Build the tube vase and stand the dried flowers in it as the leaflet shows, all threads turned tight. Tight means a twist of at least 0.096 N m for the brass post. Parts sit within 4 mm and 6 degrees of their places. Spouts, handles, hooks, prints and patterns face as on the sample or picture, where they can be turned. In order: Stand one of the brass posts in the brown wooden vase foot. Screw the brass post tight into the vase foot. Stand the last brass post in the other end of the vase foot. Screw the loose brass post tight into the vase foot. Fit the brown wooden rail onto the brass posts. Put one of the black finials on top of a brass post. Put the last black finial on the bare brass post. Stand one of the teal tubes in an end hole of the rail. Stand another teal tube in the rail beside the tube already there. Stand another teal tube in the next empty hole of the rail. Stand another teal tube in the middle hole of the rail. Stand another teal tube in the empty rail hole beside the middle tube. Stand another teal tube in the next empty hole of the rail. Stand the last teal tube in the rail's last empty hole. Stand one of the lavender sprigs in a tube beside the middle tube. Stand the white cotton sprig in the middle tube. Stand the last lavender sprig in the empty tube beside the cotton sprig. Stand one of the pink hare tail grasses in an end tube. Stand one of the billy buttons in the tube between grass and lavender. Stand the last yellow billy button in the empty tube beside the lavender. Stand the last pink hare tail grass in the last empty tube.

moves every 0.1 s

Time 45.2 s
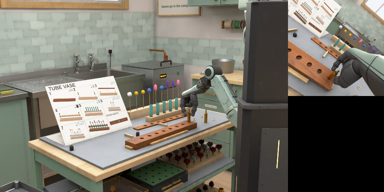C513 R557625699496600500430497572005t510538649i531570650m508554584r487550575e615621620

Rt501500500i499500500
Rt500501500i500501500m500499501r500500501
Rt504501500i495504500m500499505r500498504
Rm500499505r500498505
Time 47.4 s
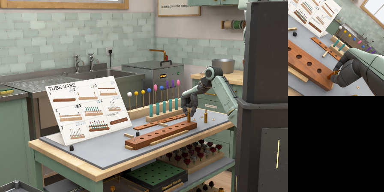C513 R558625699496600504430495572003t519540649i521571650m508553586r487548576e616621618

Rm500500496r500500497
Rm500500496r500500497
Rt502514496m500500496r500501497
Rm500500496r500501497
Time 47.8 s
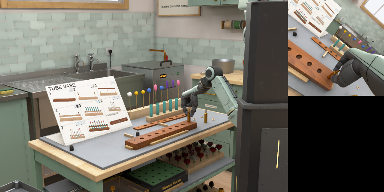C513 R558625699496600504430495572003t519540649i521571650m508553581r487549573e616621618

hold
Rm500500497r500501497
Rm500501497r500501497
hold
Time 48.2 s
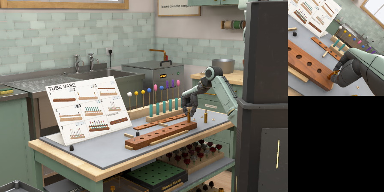C513 R558625699496600504430495572003t519540649i521571650m508554577r487550569e616621618

Rr500501498
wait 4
Rt502512496i502488496m500500501r500500501
Rt500499499i500501499m500500502r500499502
Rt499495500i501505500m500500503r500499503
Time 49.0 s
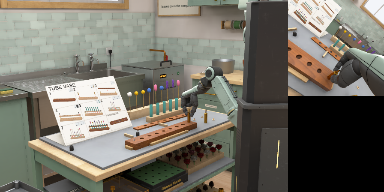C513 R558625699496600504430495572005t519539648i521572649m508554578r487551569e616621618

Rt495497500i504504500m500500503r500499503
Rt490501500i509500500m500500503
Rt488505500i512495500m500500503r500500502
Rt489507500i510493500r500500502
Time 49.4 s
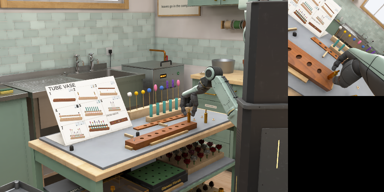C513 R558625699496600504430495572004t508539649i533572650m508554581r487550571e616621618

Rt497508500i504492500m500500502
Rt505511499i497489498
Rt511514498i493486496r500500501
Rt513509500i494491497m500500501
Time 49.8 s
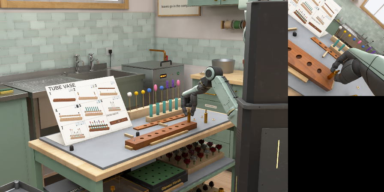C513 R558625699496600504430495572000t507546649i532564650m508554583r487550573e616621618

Rt513508499
Rr500500501
Rt513510497i496491495
Rt512510496i496490495
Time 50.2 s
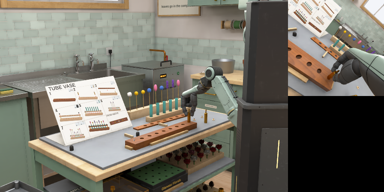C513 R558625699496600504430495572000t512543649i529567650m508554584r486550574e616621618

Rt512512496i495489495m500500501
Rt512513495i496488495
hold
Rt510516495i499487495
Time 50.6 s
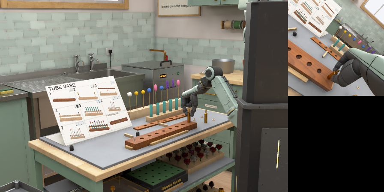C513 R558625699496600504430495572002t517540649i523570650m508554584r486550574e616621618

Rt504500500i498501500
Rt503497500i498504500
Rt502496500i499505500
Rt499497499i501504499
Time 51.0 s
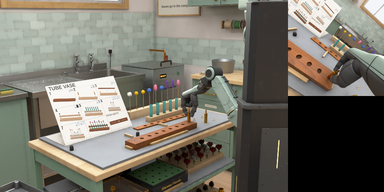C513 R558625699496600504430495572008t520537649i521574650m508554584r486550574e616621618

Rt493499500i507501500
Rt488504500i512497500
Rt487507500i513493500
Rt492509500i507492500
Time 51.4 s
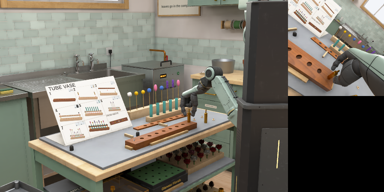C513 R558625699496600504430495572003t507541649i534570650m508554584r486550574e616621618

Rt501510499i500490498
Rt509513498i494487496
Rt512513497i493486495
Rt512508499i495492497
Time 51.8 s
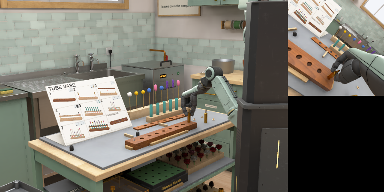C513 R558625699496600504430495572000t508546648i531564649m508554584r486550574e616621618

Rt513508499
Rt513509498i496492496
Rt514510497i496491496
Rt514511496i496490495
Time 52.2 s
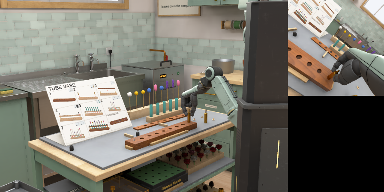C513 R558625699496600504430495572000t511543649i528568650m508554584r486550574e616621618

Rt514513496i496489495
Rt512514495i496488495
Rt511515495
hold
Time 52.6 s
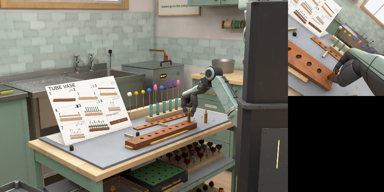C513 R558625699496600504430495572003t518540649i522570650m508554584r486550574e616621618

Rt503499499i499502500
Rt502496499i499505500
Rt501496500i500505500
Rt495498500i504503500
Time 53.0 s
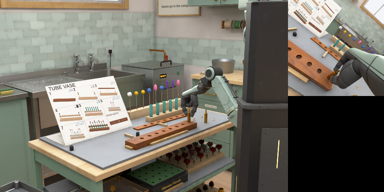C513 R558625699496600504430495572009t520536649i521574650m508554584r486550574e616621618

Rt489502500i510499500
Rt486507500i513494500
Rt490508500i510492500
Rt498509500i503491499
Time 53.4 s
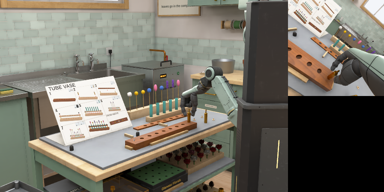C513 R558625699496600504430495572000t506542649i535568650m508554584r486550574e616621618

Rt507512499i496489497
Rt511514498i493486495
Rt513508499i495491497
Ri496492497
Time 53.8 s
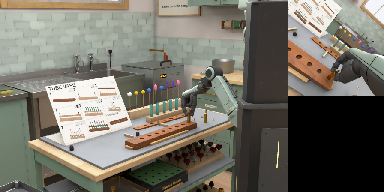C513 R558625699496600504430495572000t508545649i532565650m508554584r486550574e616621618

Rt513508498i496492496
Rt513510497i496491496
Rt513511496i495490495
Rt513512496i495489495
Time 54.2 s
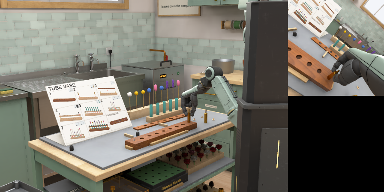C513 R558625699496600504430495572000t512542649i527568650m508554584r486550574e616621618

Rt513514495
Rt511515495i497487495
Ri499487495
Rt503500500i498502500
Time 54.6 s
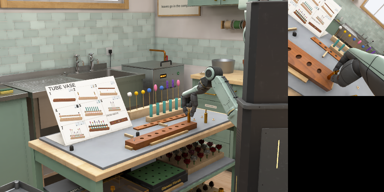C513 R558625699496600504430495572003t519540649i521570650m508554584r486550574e616621618

Rt502497499i499505500
Rt502496500i499505500
Rt498497500i502503500
Rt491500500i508500500
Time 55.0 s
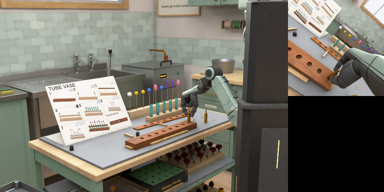C513 R558625699496600504430495572009t519536649i522575650m508554584r486550574e616621618

Rt486505500i512496500
Rt487508500i512493500
Rt494509499i506492499
Rt504511499i499490498
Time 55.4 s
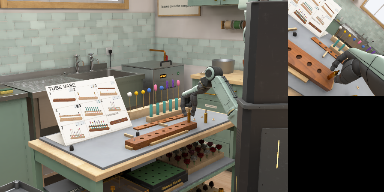C513 R558625699496600504430495572000t505544649i535567649m508554584r486550574e616621618

Rt511513498i494487496
Rt512513498i494487496
Rt513508499i496492497
Ri496492497
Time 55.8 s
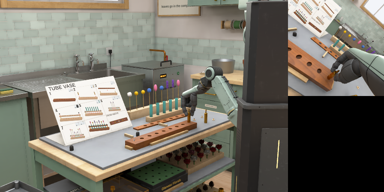C513 R558625699496600504430495572000t508546649i532565650m508554584r486550574e616621618

Rt513508498i495492496
Rt514510497i495491495
Rt514511496i495490495
Rt514513495i496489495
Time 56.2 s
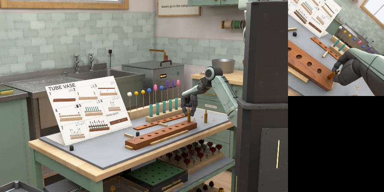C513 R557625699496600504430495572000t511542649i526568650m508554584r486550574e616621618

Ri497488495
Rt514515495
hold
Rt509497500i497505500
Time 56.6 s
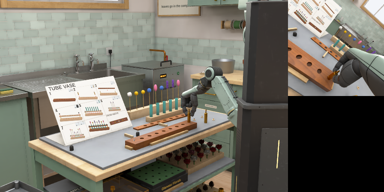C513 R557625699496600504430495571001t512541648i523568649m508554584r486550574e616621618

Rt509494501i497507501
Rt506495500i499506500
Rt496499500i505502500
Rt489503500i511498500
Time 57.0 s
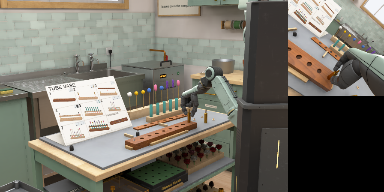C513 R558625699496600504430495572009t516536648i524574650m508554584r486550574e616621618

Rt486507500i513494500
Rt491508500i509493500
Rt499510500i501491499
Rt508512499i495488497
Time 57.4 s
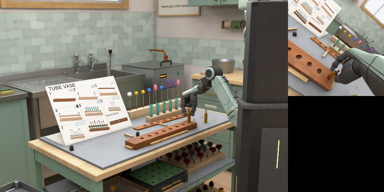C513 R558625699496600504430495572000t506545649i534566649m508554584r486550574e616621618

Rt512514498i493486495
Rt513508499i495491497
Rt513508499i496492497
Rt514508498
Rt514509497i496491496
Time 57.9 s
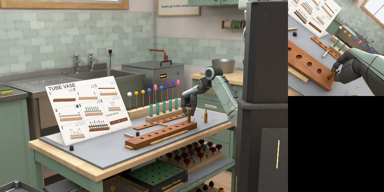C513 R558625699496600504430495572000t508545649i530565650m508554584r486550574e616621618

Rt515510496i496491495
Rt516511496i496491495
Ri496491495
Rt517513496i497490496
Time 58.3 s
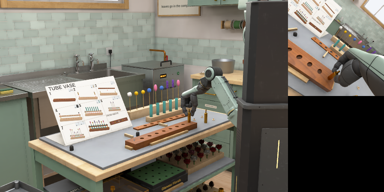C513 R557626699496600504430495571000t507543647i527566649m508554584r486550574e616621618

hold
Rt513497501i497506501
Rt513494501i497509501
hold
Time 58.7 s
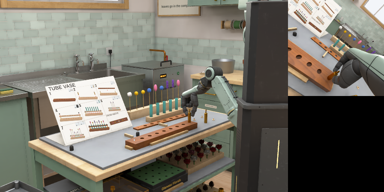C513 R558625699496600504430495571006t515537648i522571649m508554584r486550574e616621618

Rt501498500i503504500
Rt491502500i509499500
Rt486506500i512495500
Rt488508500i511493500
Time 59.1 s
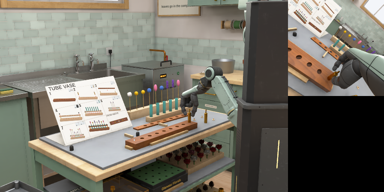C513 R558625699496600504430495572007t511537649i530573650m508554584r486550574e616621618

Rt496509500i505492499
Rt505512500i498490498
Rt511514498i493487496
Rt514510499i494491497
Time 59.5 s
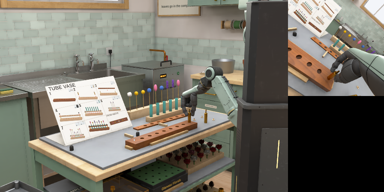C513 R558625699496600504431495572000t507545649i532563649m508554584r486550574e616621618

hold
Rt513508498i497493497
Rt514509498i497493497
Rt515510497i496493496
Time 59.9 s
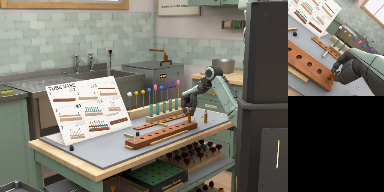C513 R558625699496600504430495571000t509546648i530563649m508554584r486550574e616621618

Rt515510496i496493496
Rt516511496i496492496
Ri496491496
Ri498491497
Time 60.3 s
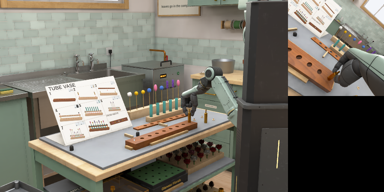C513 R557625699496600504430495571000t508543647i524565648m508554584r486550574e616621618

Rt513513497
Rt513507499i500497499
Rt511497500i499505500
Rt510493501i498508501
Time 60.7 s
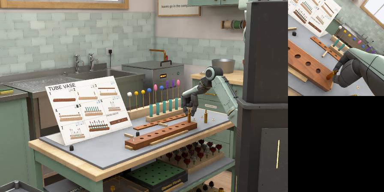C513 R558625700496600504430495572003t514540648i522570649m508554584r486550574e616621618

hold
hold
Rt500499500i500502500
Rt499500500i501501500
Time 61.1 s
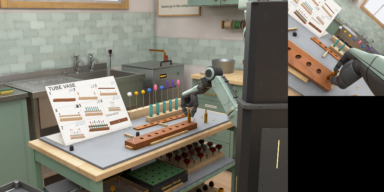C513 R558625699496600504430495572010t520535649i521575650m508554584r486550574e616621618

Rt500501500i500501500
Rt500501500m500500502r500499503
Ri499501500m499500503r500499505
Rr500499505
R500491500t500497500i499504500
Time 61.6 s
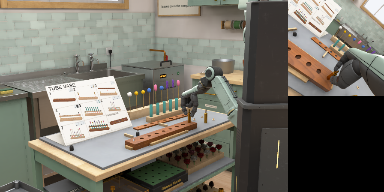C513 R558625699496600504430495572011t520535649i521576650m508554587r487549579e616621618

R500479500t500493500i499507500m500499501
R500467501t500493500i499507500m500499501
R502460502m500499501
R508464506500502500500m500499501
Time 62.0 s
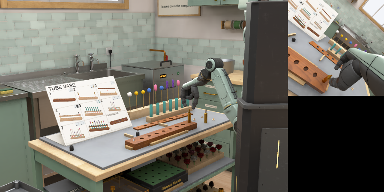C513 R558612699496600504431494572020t520529649i520583650m508553588r487549580e611620628

R516476512500505500500m500499501
R526489520500508500500
R534500526500510500500
R537507529500511500500
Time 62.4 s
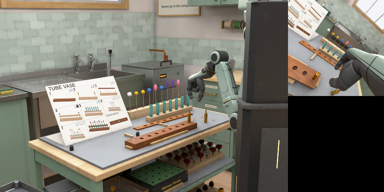C513 R567606706496600505437494578021t520528649i520584650m508553589r487549580e611619635

R537511529500511500500
R531519524500509500500
R522527517501507499500
R512528509501504499500
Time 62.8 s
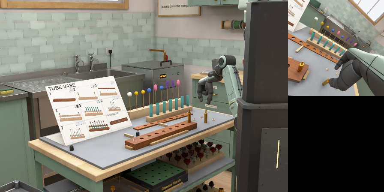C513 R582614718496600505450494587021t520528649i520584650m508553589r487549580e615620632

R505524503
R501516501
hold
hold
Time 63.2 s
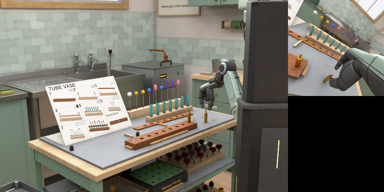C513 R584621719497600505451494587021t520528649i520584650m508553589r487549580e616621627

hold
R500507500t500503500i500497500
R500513500500501500500t500506500i501495500
R500516499i501495500
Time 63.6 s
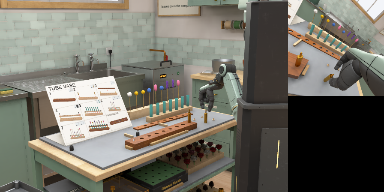C513 R584624719497600505452494587017t520531649i520581650m508552589r487549580e617621625

R500516500t500505500i501495500
R500515500t500504500i500495500
R500512500t500504500i500495500
R500508500t500505500i500495500
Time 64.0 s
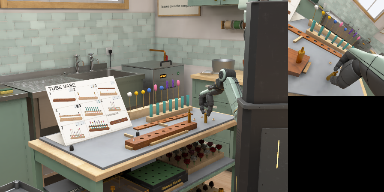C513 R584630719497600505452494588008t520537649i521575650m508552589r487549580e617621620

R500506500t500505500i501495500
Rt500505500i501495500
Rt500501500i500499500
Rt500506498i500494498m500500499r500500499
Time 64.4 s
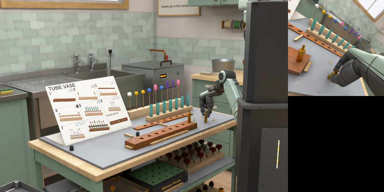C513 R584632719497600506452494588004t520539649i521572651m508552589r487549580e618621619

Rt501511496i502489496m500500496r500500496
R500498500t501515495i502486495
R500487500m500500496r500500496
R498474500m500500496r500500497
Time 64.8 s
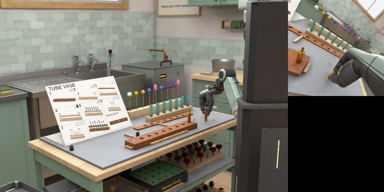C513 R584628719497600506452493588002t519540648i521571650m508553585r487549575e617621621

R491465498500499499500i502487496m500500496r500500497
R482464495500497499500m500500496r500501497
R469474491500495500500
R457486487499494500500t502514496m500500496r500501497
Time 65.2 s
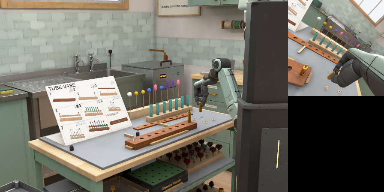C513 R576616717497600506449493585002t519541648i521571650m508553581r487550572e614620630

R452493485499493500500
R451496484500493501500m500500497r500501497
R452497481500493501500m500501497
R453497478500492501500
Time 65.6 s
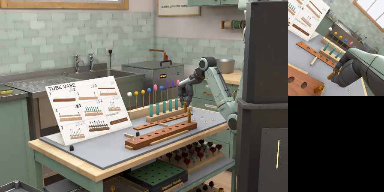C513 R554614710497600505440494580002t519541648i521571650m508553577r487551569e608619633

R456497473500492501500r500501499
R458497469500492501500
R462497466500492501500
R465497463499492501500
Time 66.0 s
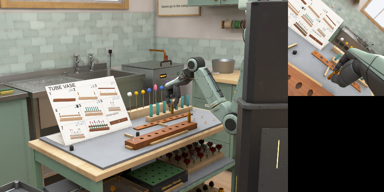C513 R533612695496600505430494571003t519541648i521571650m508554576r486552568e602619631

R468497460499492500500
R470497458499492500500
R471497457500492501500
R471497457500492501500
